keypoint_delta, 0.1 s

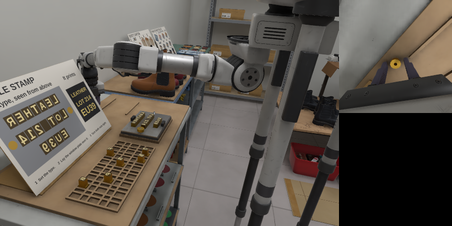R -324 471 1025, 1 100 0, 77 0 64, 44. Base. Camera 502, 3 42 91, 100 -6 0

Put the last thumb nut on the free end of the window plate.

R500504500522500519478500481 B500500500
